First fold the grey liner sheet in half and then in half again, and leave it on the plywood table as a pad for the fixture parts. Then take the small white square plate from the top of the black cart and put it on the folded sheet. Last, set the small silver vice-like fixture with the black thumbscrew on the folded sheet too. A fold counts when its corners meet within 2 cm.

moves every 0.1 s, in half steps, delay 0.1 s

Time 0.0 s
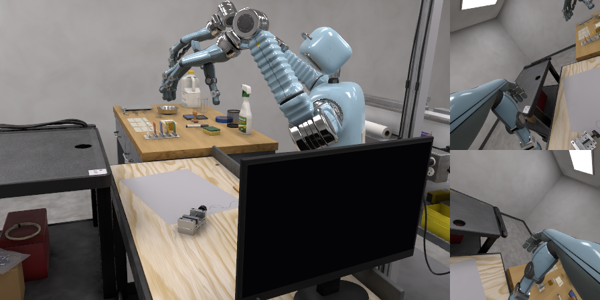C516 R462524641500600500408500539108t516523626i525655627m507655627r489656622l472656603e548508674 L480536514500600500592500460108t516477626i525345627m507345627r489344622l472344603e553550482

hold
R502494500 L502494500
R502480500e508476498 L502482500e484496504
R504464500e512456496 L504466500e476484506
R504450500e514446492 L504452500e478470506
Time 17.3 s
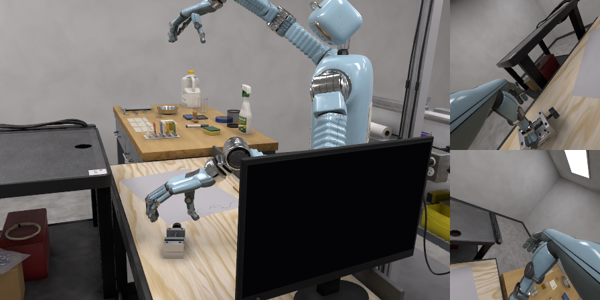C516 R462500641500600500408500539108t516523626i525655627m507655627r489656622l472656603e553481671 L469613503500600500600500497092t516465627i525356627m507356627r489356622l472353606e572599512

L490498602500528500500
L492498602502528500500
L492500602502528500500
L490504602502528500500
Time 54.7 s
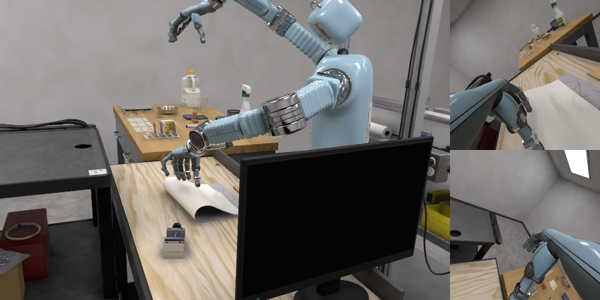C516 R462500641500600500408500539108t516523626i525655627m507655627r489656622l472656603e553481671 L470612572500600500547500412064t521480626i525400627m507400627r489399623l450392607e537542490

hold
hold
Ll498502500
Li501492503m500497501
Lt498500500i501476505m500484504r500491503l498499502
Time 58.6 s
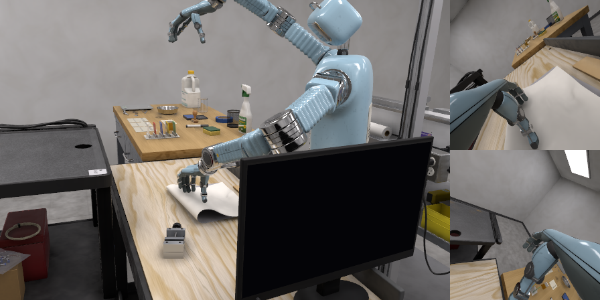C516 R462500641500600500408500539108t516523626i525655627m507655627r489656622l472656603e553481670 L478629578500600500552500414091t516465627i525358627m507357627r489363622l472360606e537553491

L500500506500492502500
L502500504500496500500
Lr500501500
hold
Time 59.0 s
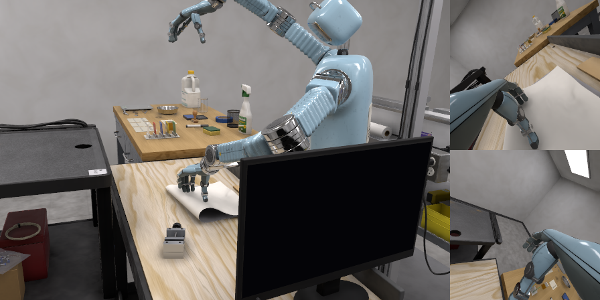C516 R462500641500600500408500539108t516523626i525655627m507655627r489656622l472656603e553481670 L478630579500600500556500417090t516465627i525359627m507358627r489363622l472360606e539556491

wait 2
L500500504500494500500
L498502508500490500500
L498504508500490500500
L498504506500492500500
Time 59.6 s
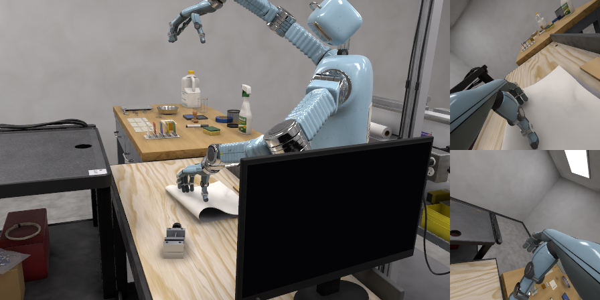C516 R462500641500600500408500539108t516523626i525655627m507655627r489656622l472656603e553481670 L478630580500600500560500420090t516465627i525359627m507358627r489363622l472360606e540559492

L500508502
L500512502
L500508500
hold
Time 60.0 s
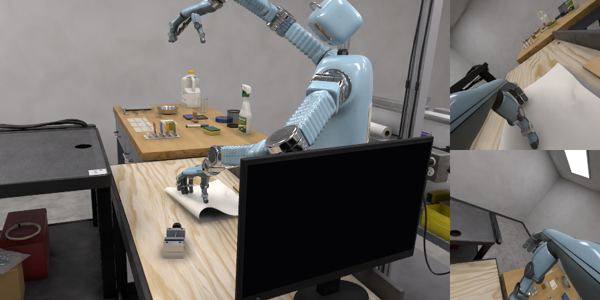C516 R462500641500600500408500539108t516523626i525655627m507655627r489656622l472656603e553481670 L478632581500600500562500421090t516465627i525359627m507358627r489364622l472360606e542563493

hold
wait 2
L504500504
L506500506
L504504504
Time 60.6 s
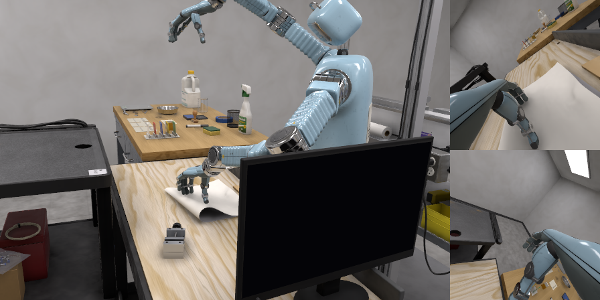C516 R462500641500600500408500539108t516523626i525655627m507655627r489656622l472656603e553481670 L478632581500600500562500421090t516465627i525359627m507358627r489364622l472360606e542564493

L502508502
hold
hold
hold
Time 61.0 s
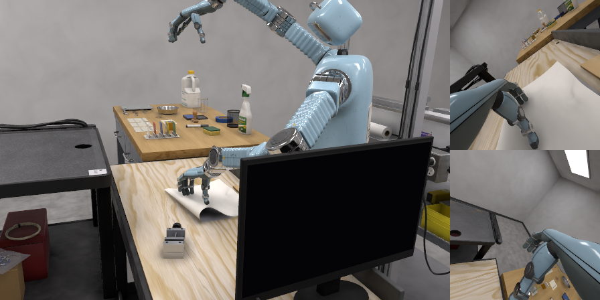C516 R462500641500600500408500539108t516523626i525655627m507655627r489656622l472656603e553481670 L478633582500600500562500421090t516465627i525359627m507358627r489364622l472360606e542565493

L500502500
L500504500
L502504500
L502504500
L500504500
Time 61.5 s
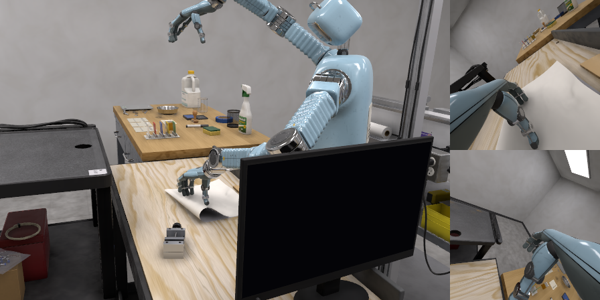C516 R462500641500600500408500539108t516523626i525655627m507655627r489656622l472656603e553481671 L478634582500600500562500421090t516465627i525359627m507358627r489364622l472360606e542565493

hold
L502504500l500501500
Lt500499500
hold
L502490500
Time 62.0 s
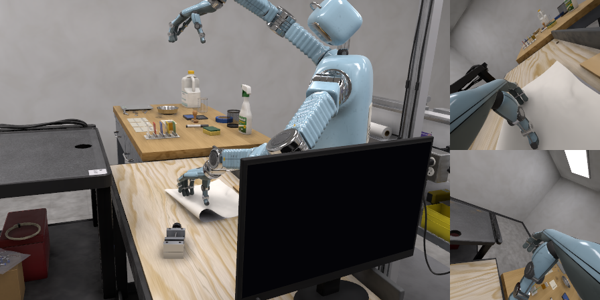C516 R462500641500600500408500539108t516523626i525655627m507655627r489656622l472656603e553481670 L478634582500600500562501421090t516465627i525359627m507358627r489364622l472361606e542566493

L500464500
L498446492498502500500i500501500
L494450478498506500500m500501500r500501500
L490466464500510500500
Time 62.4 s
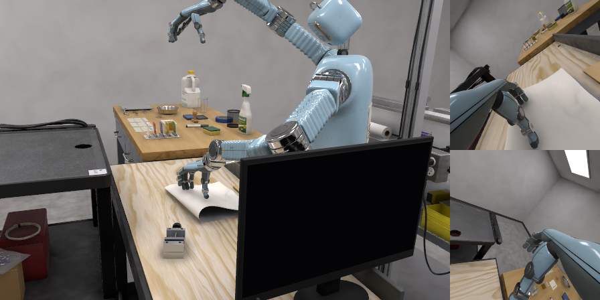C516 R462500641500600500408500540108t516523626i525655627m507655627r489656622l472656603e553481671 L478626580500600499561500421089t516464627i525359627m507358627r489364622l472361606e541560492

L486484452500512498500t500504501i500494500m500495500r500490500l500489499
L484494444500512498500t500505502e494442492
L486496462500508500500r500490500l500492500e504478494
Ll500498501
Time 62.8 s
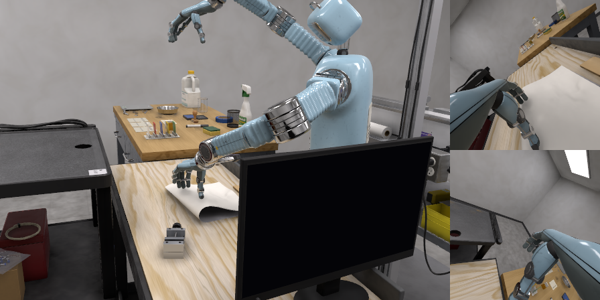C516 R462500641500600500408500539108t516523626i525655627m507655627r489656622l472656603e553481671 L475623570500600499554499416097t516467628i525354627m507354627r489355623l472351605e539544489

hold
hold
hold
L494498478500506500500
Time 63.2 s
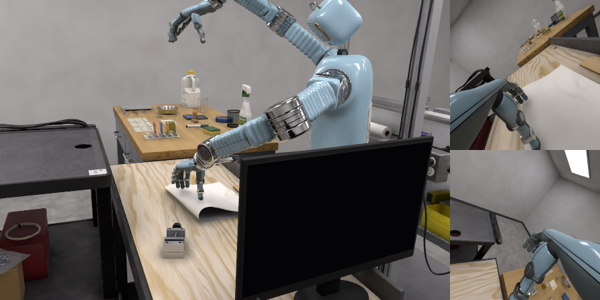C516 R462500641500600500408500539108t516523626i525655627m507655627r489656622l472656603e553481670 L475623569500600499553499415099t516469629i525354627m507353627r489353623l472350607e539544489

L488494460500510500500
L488492458502510500500
L490496466502510500500
L494498482
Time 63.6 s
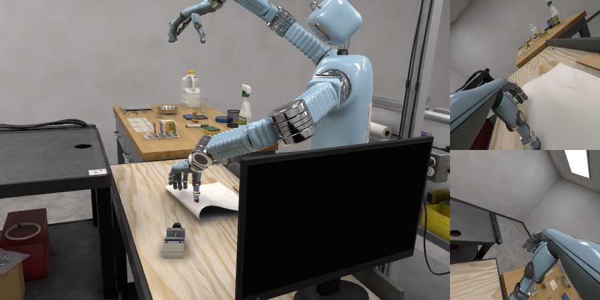C516 R462500641500600500408500539108t516523626i525655627m507655627r489656622l472656603e553481671 L472622562500600500547500412099t516469629i525354627m507353627r489353623l472350607e542546487

L500500494
hold
hold
hold
L498514496
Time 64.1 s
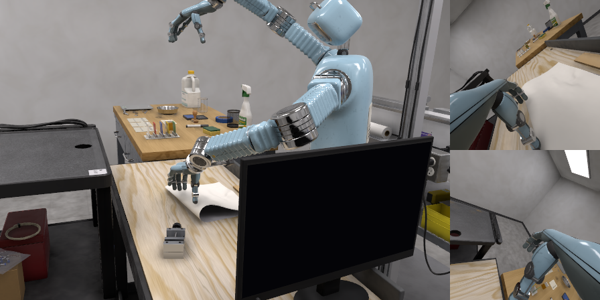C516 R462500641500600500408500539108t516523626i525655627m507655627r489656622l472656603e553481670 L472622560500600500546500411099t516469629i525354627m507353627r489353623l472350607e543547487

L498530492
L500538494
L502538496
L502534500
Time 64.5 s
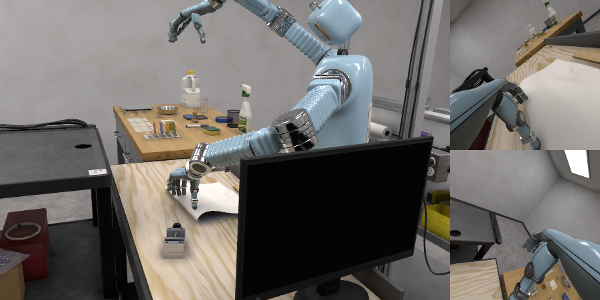C516 R462500641500600500408500539108t516523626i525655627m507655627r489656622l472656603e553481671 L472627559500600500546500411099t516469629i525354627m507353627r489353623l472350607e544552488

L500528500
L500516500
L502506500
hold
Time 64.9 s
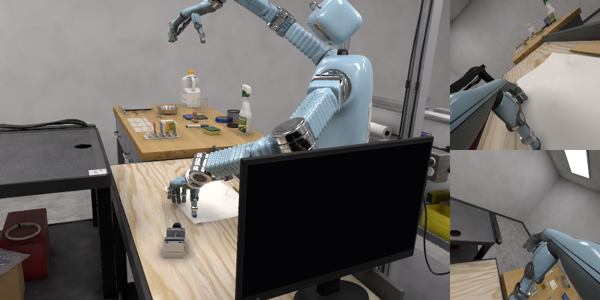C516 R462500641500600500408500540108t516523626i525655627m507655627r489656622l472656603e553481671 L472633559500600500546500411099t516469629i525354627m507353627r489353623l472350607e544558489

hold
hold
hold
hold
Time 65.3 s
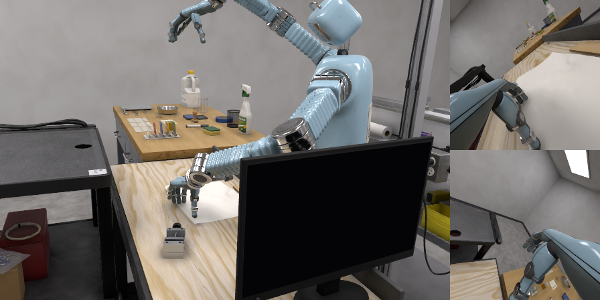C516 R462500641500600500408500539108t516523626i525655627m507655627r489656622l472656603e553481671 L472633559500600500546500411099t516469629i525354627m507353627r489353623l472350607e544558489

L500502500
L500506500
L500508500
L502508500
hold
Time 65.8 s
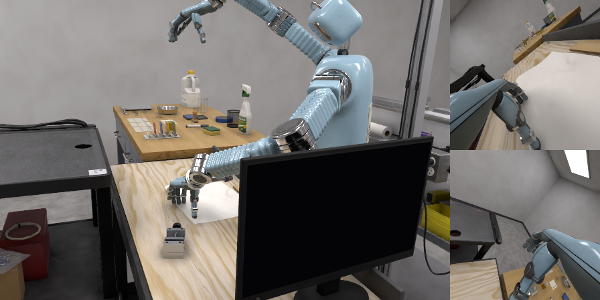C516 R462500641500600500408500539108t516523626i525655627m507655627r489656622l472656603e553481670 L472634559500600500546500411100t516470629i525354627m507353627r489353623l472350607e544558489

L502508500500500500500
Lt500499499
Lm500500501
L500500500
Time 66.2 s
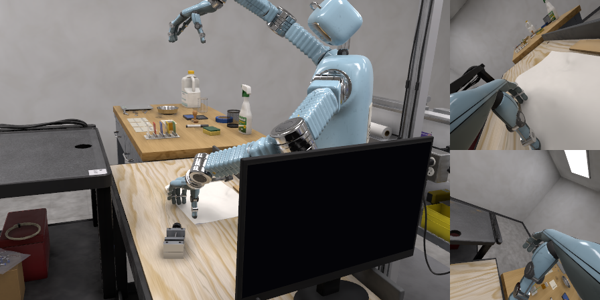C516 R462500641500600500408500539108t516523626i525655627m507655627r489656622l472656603e553481670 L472634559500600499546499411100t516470628i525353627m507353626r489353623l472350607e544558489

L498474506t500498500
L492452518m500501501
L478462540
L466484560t500500501
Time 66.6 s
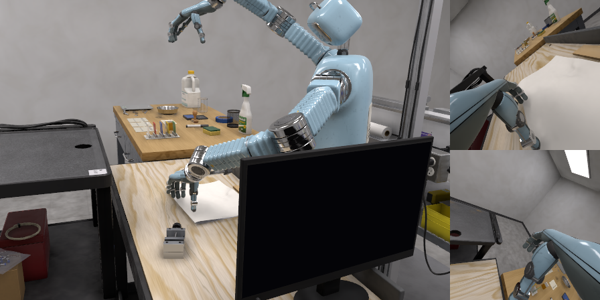C516 R462500641500600500408500539108t516523626i525655627m507655627r489656622l472656603e553481670 L470628561500600499546499411098t516468628i525353627m507353628r489353623l472350607e543554489

L462496568502500500500
L462500568t500501500
L468510562
L474520552e466526538
